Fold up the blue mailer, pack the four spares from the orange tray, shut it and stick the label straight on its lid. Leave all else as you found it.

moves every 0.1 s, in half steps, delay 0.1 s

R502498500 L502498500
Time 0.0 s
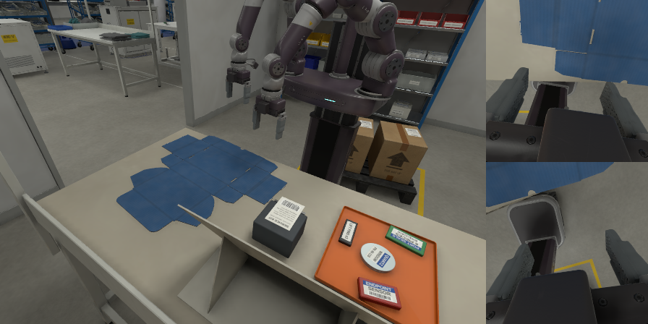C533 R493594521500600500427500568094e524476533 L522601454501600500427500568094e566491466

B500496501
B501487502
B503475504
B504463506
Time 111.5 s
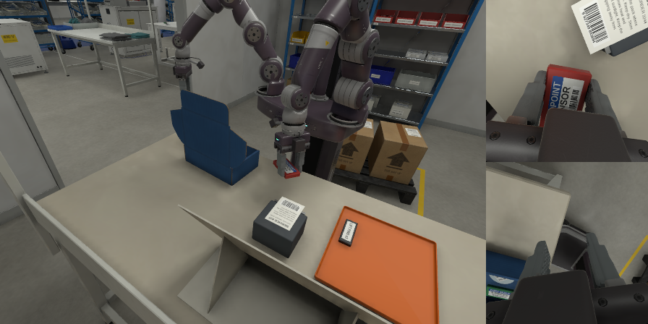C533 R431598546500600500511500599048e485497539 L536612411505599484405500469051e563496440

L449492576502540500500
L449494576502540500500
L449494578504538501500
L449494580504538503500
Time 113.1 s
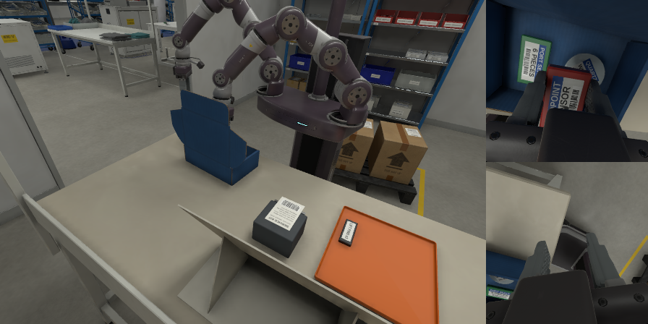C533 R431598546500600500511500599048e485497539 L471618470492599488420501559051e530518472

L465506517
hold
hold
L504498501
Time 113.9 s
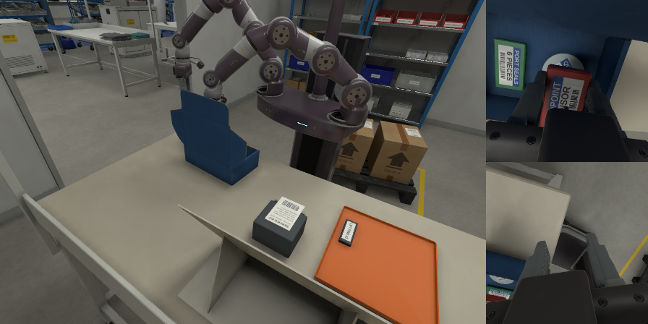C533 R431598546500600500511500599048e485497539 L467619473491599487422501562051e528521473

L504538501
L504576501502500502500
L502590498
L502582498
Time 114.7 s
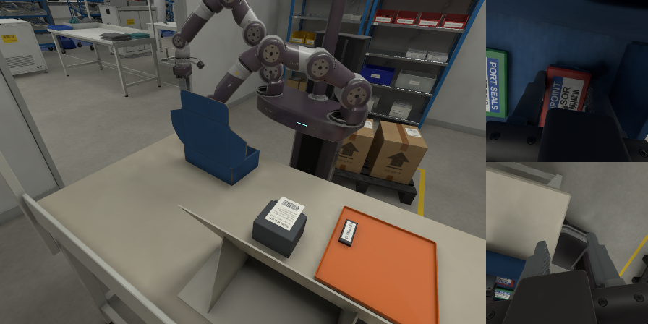C533 R431598546500600500511500599048e485497539 L467641472490599488421500562051e522535473

hold
hold
L502498500500500500514
hold
hold
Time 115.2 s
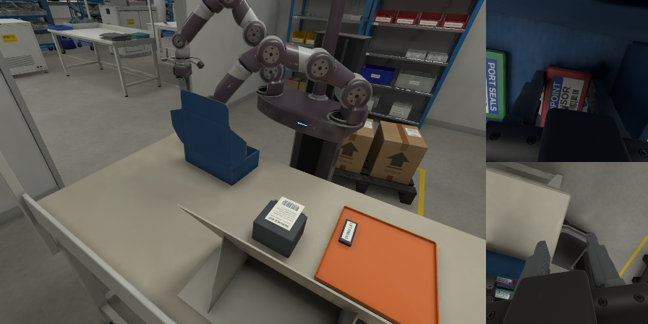C533 R431598546500600500511500599048e485497539 L467641472490599488421500562065e522535474

hold
L504474499
L504430499
L513400494500502500500
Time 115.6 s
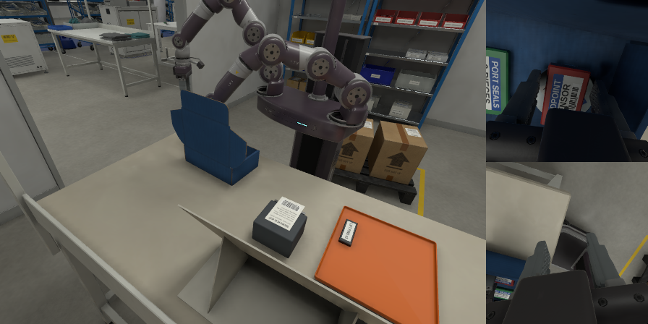C533 R431598546500600500511500599048e485497539 L467638472490599488421500562065e522534473

L530400484500506498500
L553420467501508496500
L576448450501510494500
L587472441499512494500
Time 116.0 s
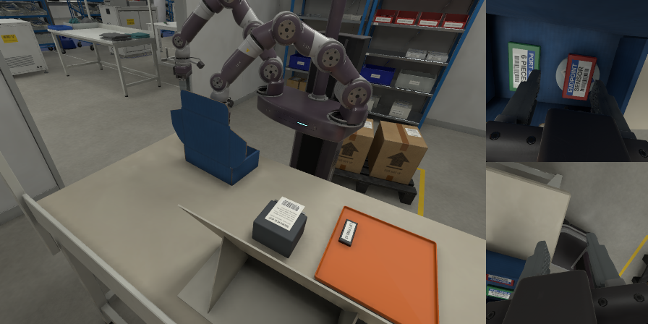C533 R431598546500600500511500599048e485497539 L477618466490599489425500567065e534514469

L592490434499510494500
L592502432501508494500
Re498502500 L590506430501506492500e526470459
L590506430
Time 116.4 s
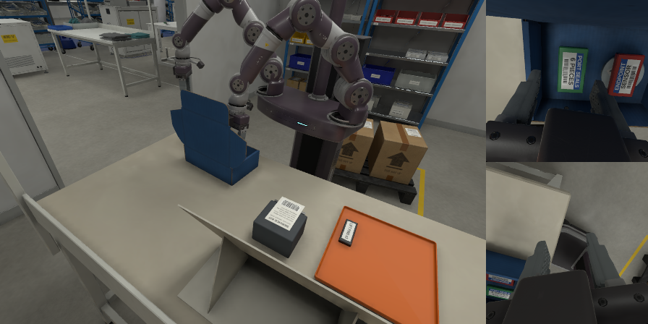C533 R431598546500600500511500599048e485497539 L495617451493599490430502572065e542505460

L590508430501502494500
L590508430501500494500
L590508430501498494500
L590508430501494496500
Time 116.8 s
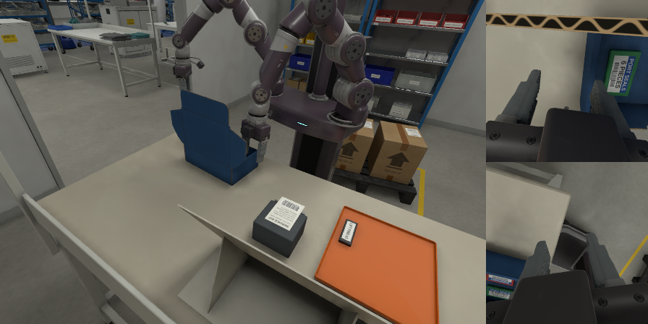C533 R431598546500600500511500599048e485497539 L512619438496600492431503572065e547502453

L590508430503492496500
L590510430503492494500
L590512432503490496500
L590514432501488496500
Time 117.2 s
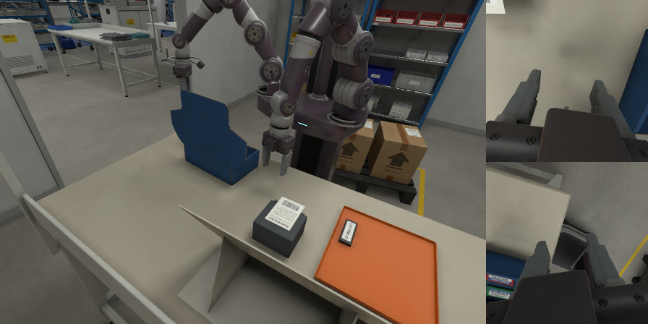C533 R431598546500600500511500599048e485497539 L532622421499600495426503568065e556500439

L590514432501486496500
L590516432502486498500
L590518432502486498500
L590518432502486498500
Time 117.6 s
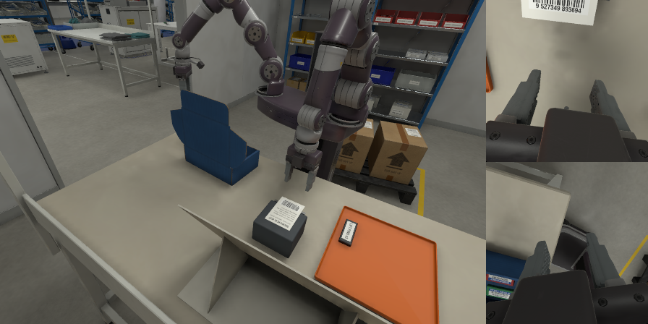C533 R431598546500600500511500599048e485497539 L551626406500600497420502560065e565502426

L592518432502486498500
L592518430502486498500
L592518432502488498500
L590518432500490500500
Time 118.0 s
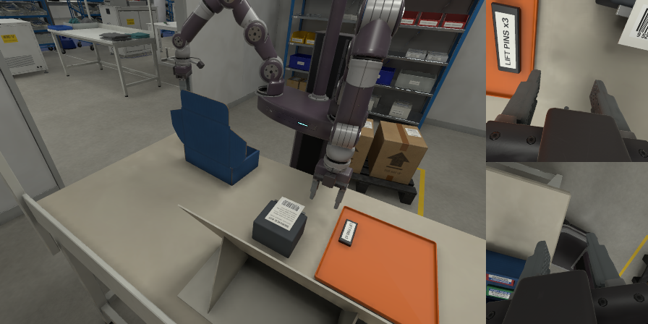C533 R431598546500600500511500599048e485497539 L567629393500600500415500553065e574505416

L590518432500492500500
L572512449500494500500
L538506475
hold
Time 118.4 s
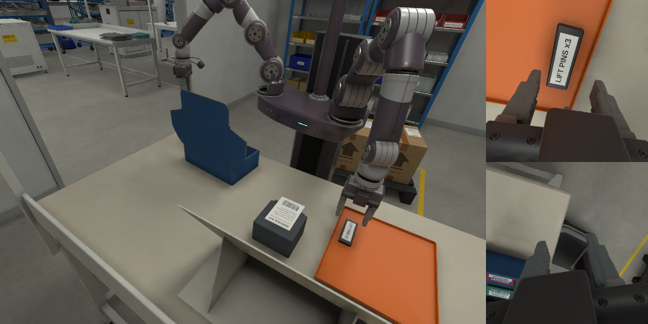C533 R432598546500600500511500599048e485497539 L583633381498600501413498549065e587510407

hold
hold
L504530501498506498482
L505560497499510496500
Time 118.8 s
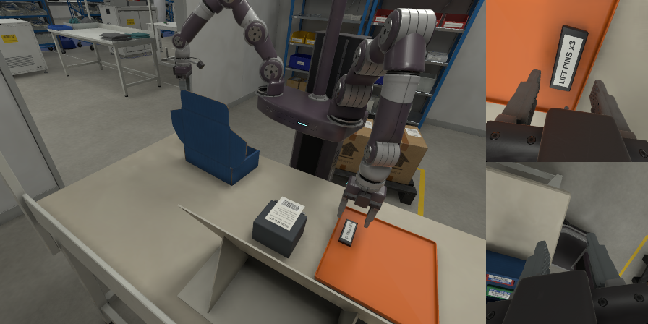C533 R431598546500600500511500599048e485497539 L583633381499600500413499549062e588511407

L505560497
L502542500500502500500
L502520502
hold
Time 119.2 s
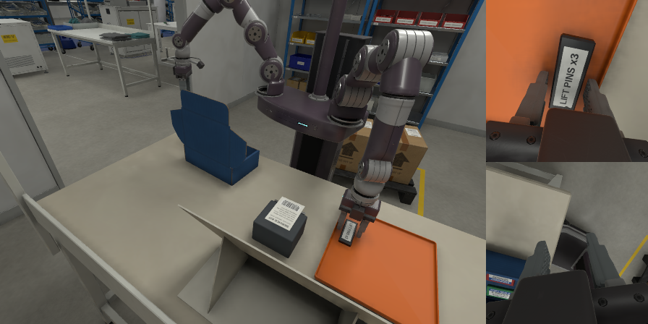C533 R431598546500600500511500599048e485497539 L583645380501600500415500553047e586521400

hold
hold
L500498500500500500494
hold
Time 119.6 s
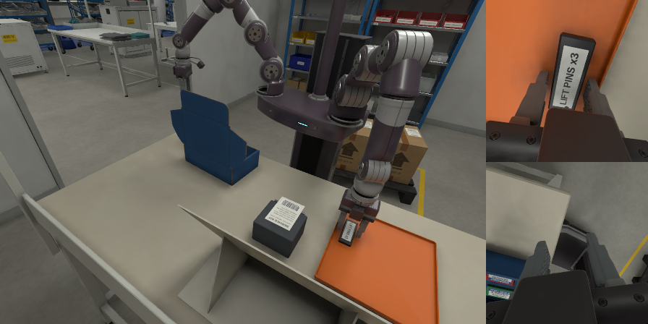C533 R431598546500600500511500599048e485497539 L583645380501600500415501553047e586521400

L502500500500500500494
hold
L502498502500500500494
hold
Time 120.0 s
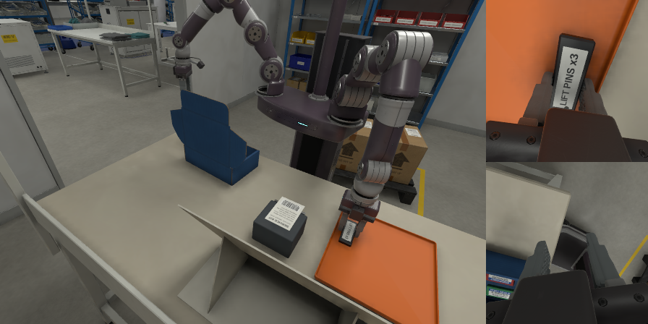C533 R431598546500600500511500599048e485497539 L583645380501600500415501553035e586521400

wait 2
L502498500500500500494
L502496500
L500486502
L488456511500506500500
L474432525500514500500
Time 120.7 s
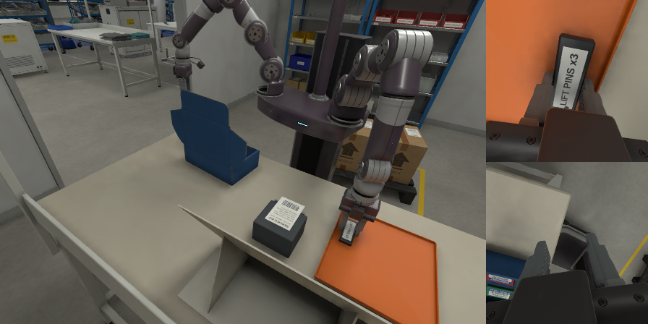C533 R431598546500600500511500599048e485497539 L583643381501600500415501553035e586517403

L454442544500524500500
L437466560500532500500
L433480563502536500500
L435482560502538502500
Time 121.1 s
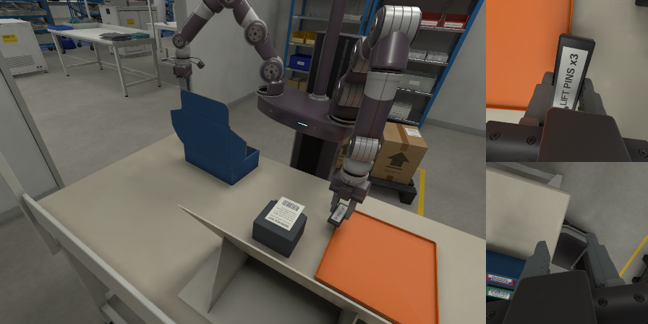C533 R432598546500600500511500599048e485497539 L574633389502600499425502566035e580509411

L439484560502538502500
L440484558502538500500
L440484556502538500500
L442484557502536502500
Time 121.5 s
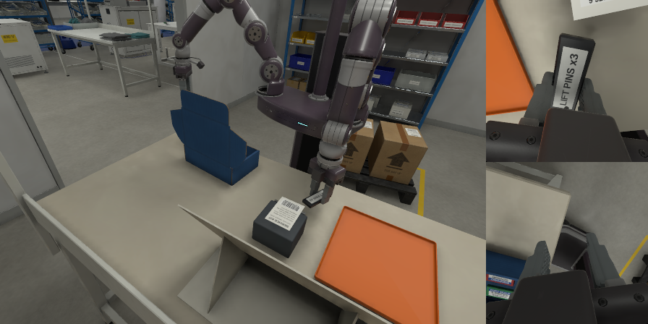C533 R431598546500600500511500599048e485497539 L560629401502600499446502584035e570505420

L444486557504536503500
L444486555504538501500
L444486553502538500500
L444486553502538502500
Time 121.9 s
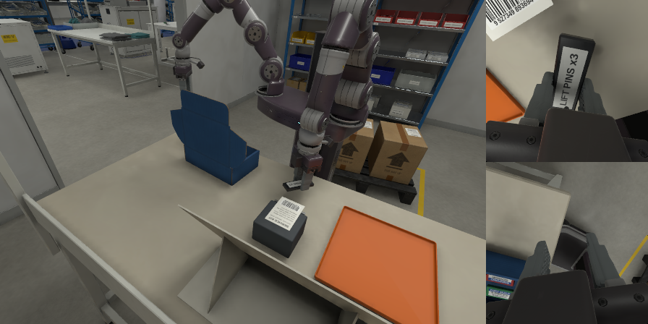C533 R431598546500600500511500599048e485497539 L548626413502600499471501596035e562502429

L444486555502538502500
L444486557502538500500
L444488557502538500500
L441488559502538502500
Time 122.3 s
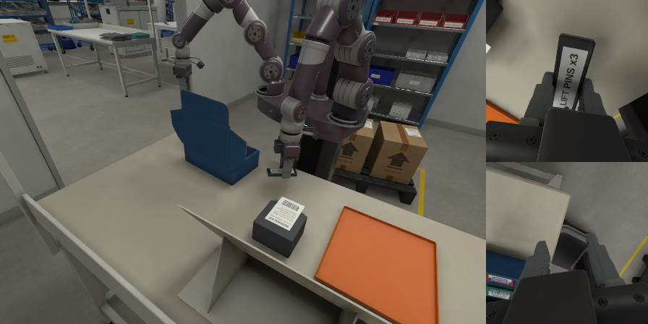C533 R431598546500600500511500599048e485497539 L534623426502600499503501600035e555501441

L439486560502538502500
L437484560502536500500
L433488563504536501500
L427492565504536503500
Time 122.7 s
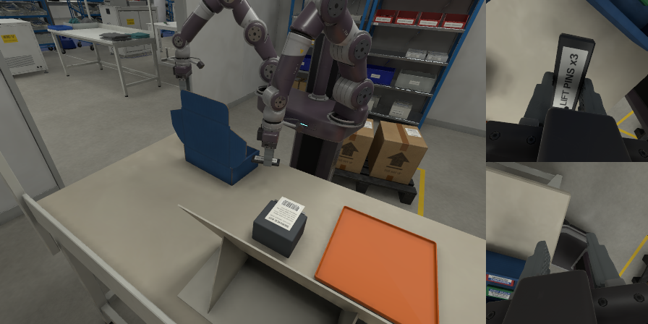C533 R431598546500600500511500599048e485497539 L522620437502600499527501596035e551500449

L421494564502536502500
L417498563502534500500
L415502561502532500500
L422506556502528502500
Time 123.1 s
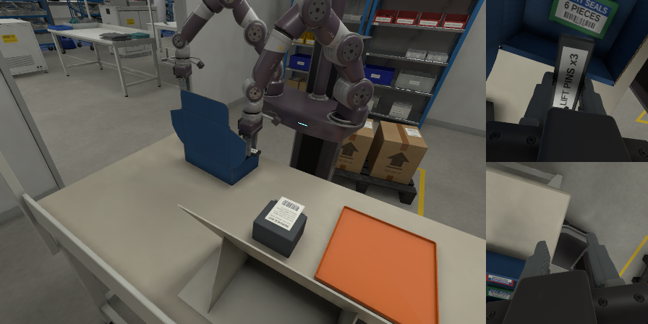C533 R431598546500600500511500599048e485497539 L503619453502600499553500585035e541506459

L451502534502518502500
L484500512
hold
hold
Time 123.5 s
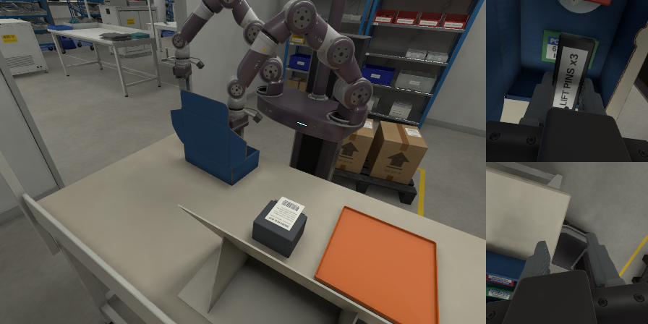C533 R431598546500600500511500599048e485497539 L494620459501600500562499578035e538509461

hold
hold
L500538500
L502578500500498502500
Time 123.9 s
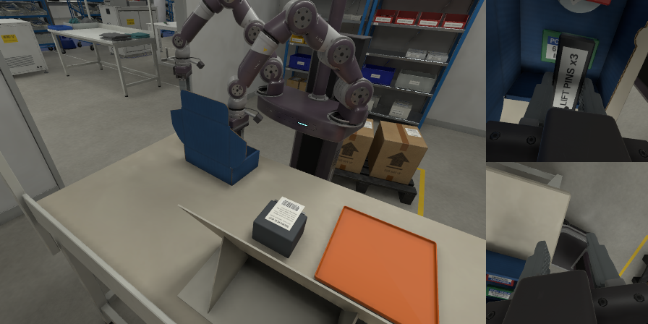C533 R431598546500600500511500599048e485497539 L494621459501600500562500578035e536511461

L502588500
L502578500
L502558500
L502536500
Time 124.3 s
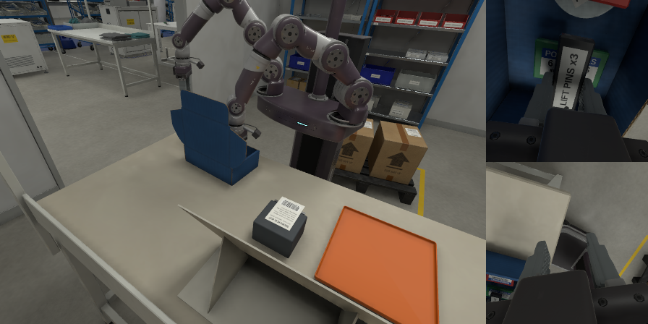C533 R431598546500600500511500599048e485497539 L494637459501600500561500579035e529520461

L504516499
L504504499
hold
hold
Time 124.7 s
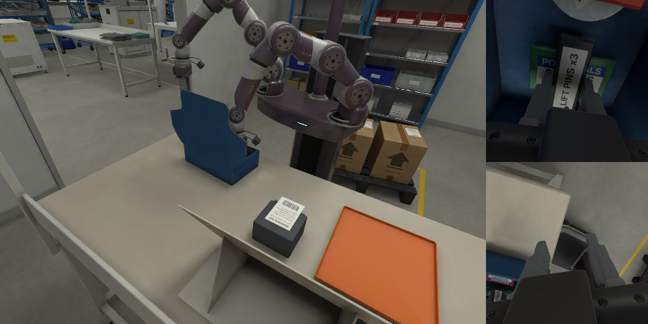C533 R431598546500600500511500599048e485497539 L494642459500600500561500579035e527524461

L502500500500500502490
hold
L504500501502500500500
R499498494501498506516 L504500501502500500514
R489498478501494520500 L502500500500500500500
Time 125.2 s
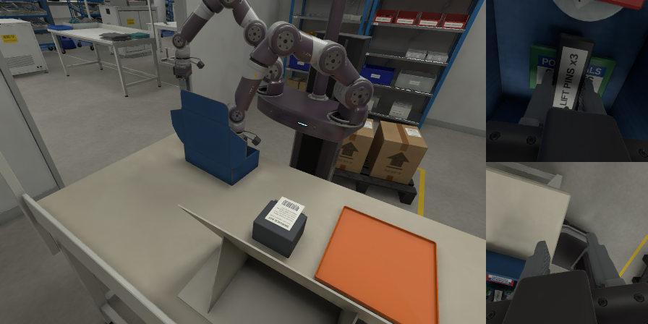C533 R431598546500600500511500599048e485497539 L494642459500600500561500579035e528524461

R480496467502490531500 L502482500
R479494463503490535500 L502438500
R479494461501490536500 L506402501500498500500
R479496461499490536500 L514392502500494500500
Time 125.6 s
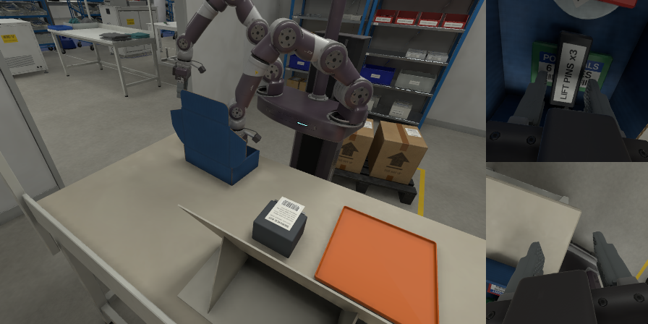C533 R426598539478598502505499600064e490494535 L494634459500600500561500579049e533515461

R477496464499490536500 L520400499500488500500
R479496465497492534500 L529420494500480502500
R483496465498492530500e497494490 L534436488501474504500e532472500
R482496471500492530500 L536454475501472510500
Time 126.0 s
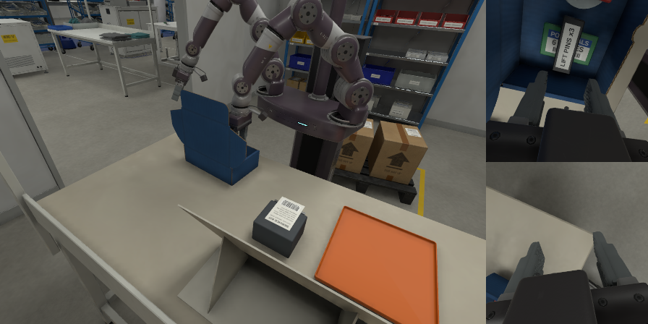C533 R421598532455589499498500600064e491493532 L498615458498600500552502585049e545502461

R479496465499492534500 L536470459500470518500
R478496457497492538500 L535482450499468520500
R478496457495492538500 L532486446497468522500
R477496459495492538500 L530488446497470522500
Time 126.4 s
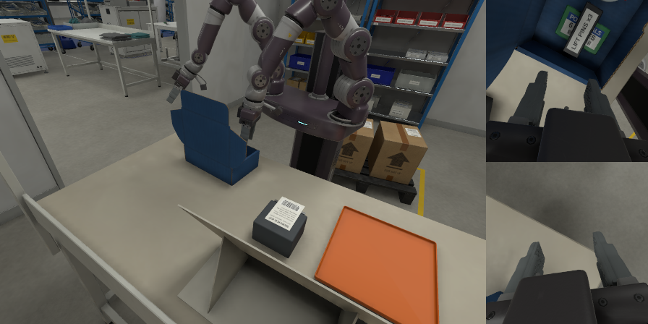C533 R416598526436577496493499600064e489494530 L504609450487599499534506594049e553496458

R477496461495492538500 L530488446497470522500
R477496461493492537500 L528488445495470524500
R477496463493492537500 L526488445495470524500
R485498474494494525500e473526488 L522486442495470524500e551506495
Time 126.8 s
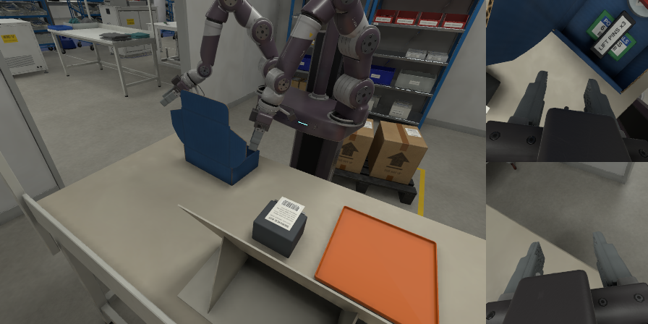C533 R410597517419557490488500599064e483500526 L510607439471595492510512599049e562493454

R495498489496496512500e481514493 L521486438495470524500
L517488448498476518500
R502496500500500502500 L511490463498484514500
L506494471499488510500
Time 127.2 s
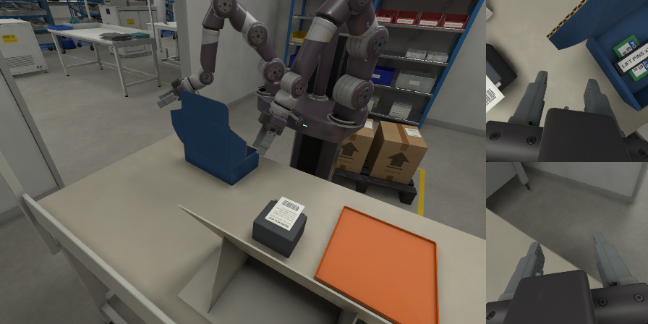C533 R408597514413547487485500599064e478505524 L513604427458589481485514598049e570493453

L504492470497490508500
L508492469495488507500
L506490473496488512500
L503484460496482518500
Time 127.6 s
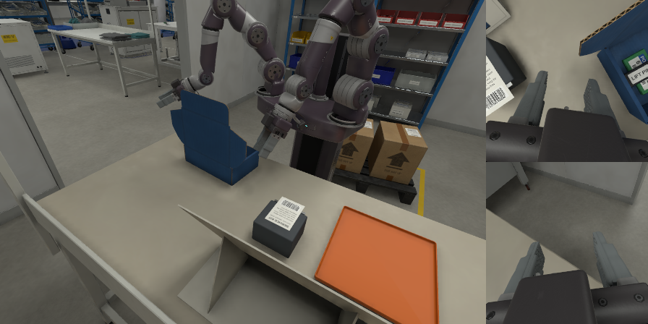C533 R408598514413547487485500599064e478505524 L514603421454585475476515596049e571494452

Re498500500 L504482444495476524500e530522502
L505480434494474525500e521520495
L505480434492474527500e500508482
Re502500500 L503484432490474527500e486508472
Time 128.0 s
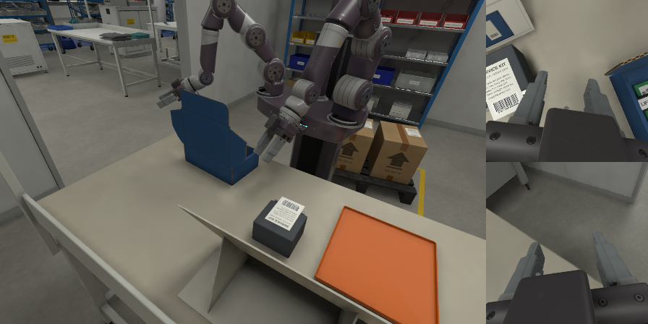C533 R408598514413547487485500599064e478504524 L514600410447577466460512591049e575496451

L504496430490474529500
L502506430490476531500
R504496501 L499518431490476531500
L497530431488478531500
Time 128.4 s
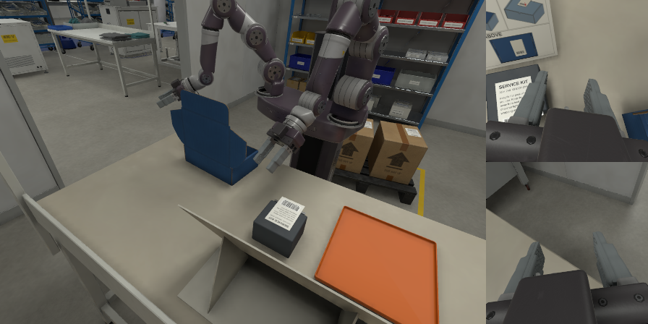C533 R408597514413547487485500599064e478504524 L513600394439560449440506580049e569503441

L497532437488480529500
L499520464494488517500
hold
L504498503498500502500
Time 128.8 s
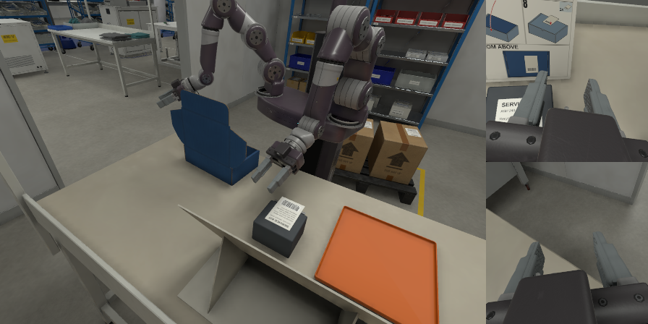C533 R408598513413547487485500599064e478504524 L512605383436548439431500572049e564512433

hold
hold
hold
hold
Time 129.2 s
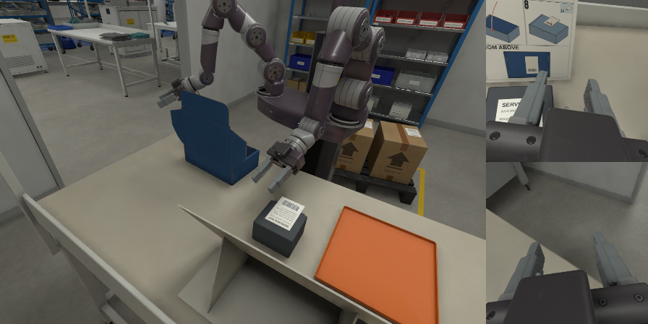C533 R408597514413547487485500599064e478504524 L512605383436547439431500572049e564512433

B498498501
B492491503
B483482507
B475474510
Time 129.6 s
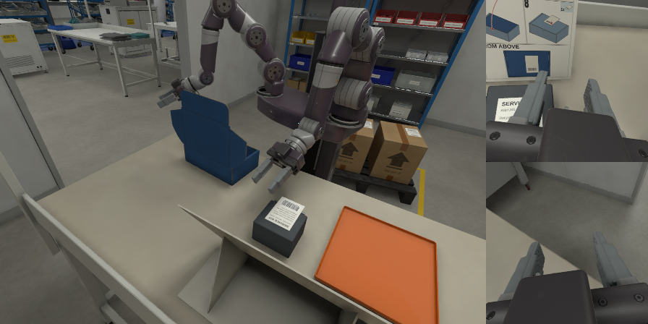C533 R408597514413547487485500599064e478504526 L513606384436547439431500572049e564512435

B469467513
B464461515
B459456517
B457453518
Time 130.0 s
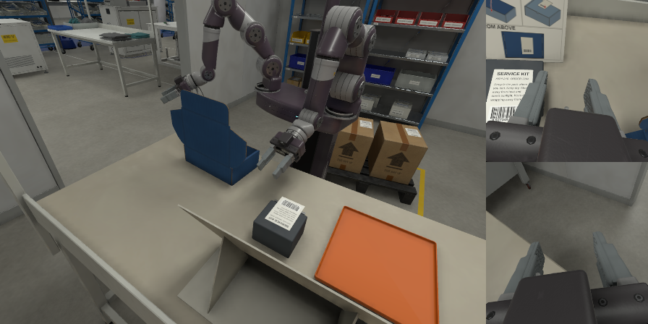C533 R408597528413547483481500598064e477504541 L518605402439547436428500569049e567512454

B456452519
B456453518
B458455517
B462459516
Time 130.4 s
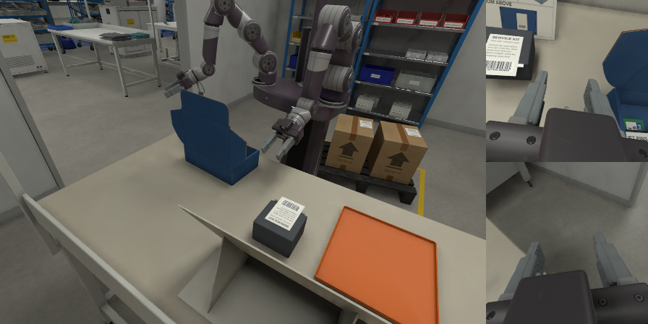C533 R406597547414547478476500597064e475504563 L523605427442547433424500565049e569512481

B467465514
B474472511
B482480507
R503498494 B490489504
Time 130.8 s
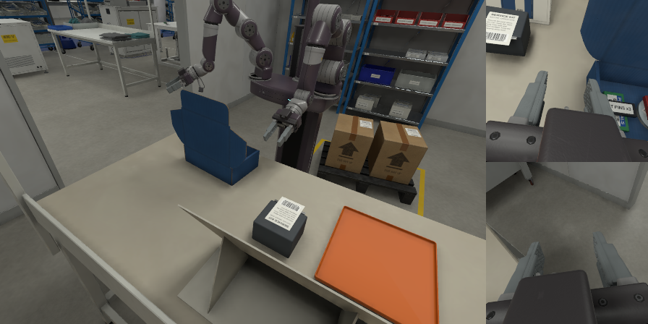C533 R404597561415547475472500596064e472504580 L526605447445547431422500562049e570512502

hold
hold
hold
hold
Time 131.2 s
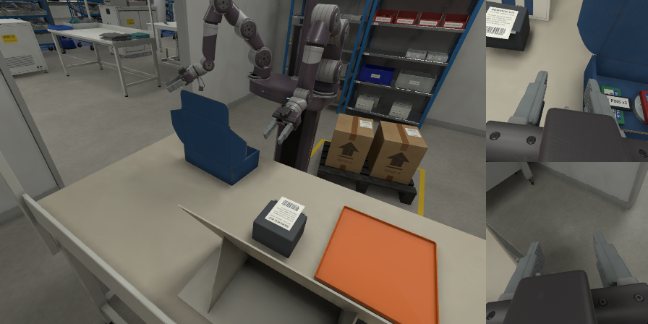C533 R404597563416547474471500596064e472504583 L526605449446547430421500561049e570512506

hold
hold
hold
hold
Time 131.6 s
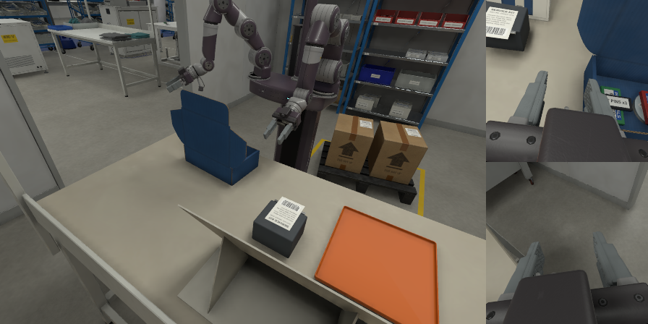C533 R404597563416547474471500596064e472504584 L526605449446547430421500562049e570512506

R511500479505486497500 L500500488503514494515
R518504458507470495500 L497500475506526487500
R521504448507464495500 L500500470506530485500
R523504449509464493500 L498500469506532487500
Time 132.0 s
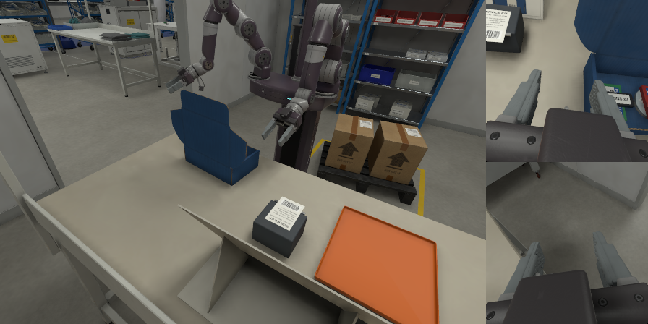C533 R405598559420549467461498592064e472504584 L525605447442551437428502569064e573511504

R523504449509464493500 L498500467506534489500
R523504449507464495500 L500500468506534489500
R523506449505462495500 L500502468505534491500
R521506446505462495500 L498502467505534493500
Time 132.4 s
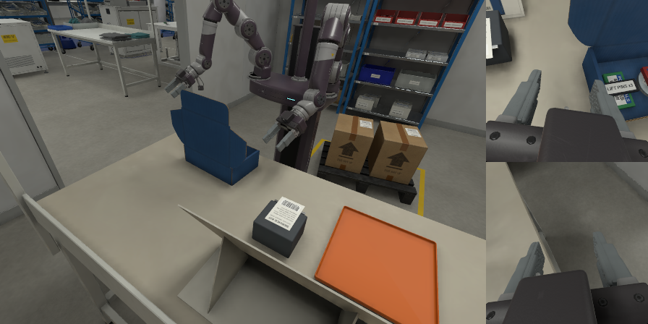C533 R410600546434556449436495577064e472504583 L525606439432560457450505586064e578511494

R523506447505462495500 L496502469505536497500
R523504449505462495500 L494502469504536499500
R523504449505462497500 L494500467504536501500
R523504449503462496500 L490500466504536501500
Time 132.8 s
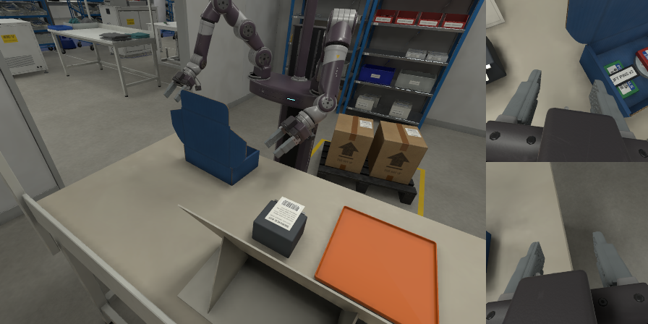C533 R413601536450560438419494559064e471505582 L523607432426563476471503596064e579515486

R525506447501462496500 L480498467504534503500
R525506447501462496500 L470496468504534503500
R523506447501462496500 L450494469502536502500
R523506449501462496500 L435492473500534502500
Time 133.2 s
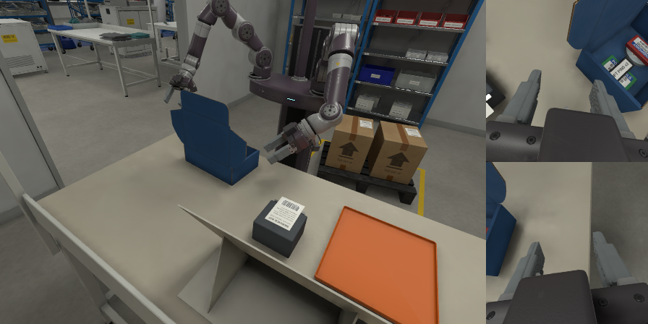C533 R418603524470562428406495535064e469508579 L519607424422562498498500600064e579525476

R525506447501462496500 L430492492500524502500
R525506447499462496500 L432492513498514502500
R523506447499462496500 L437494530497506504500
R522504444497464495500 L449496535
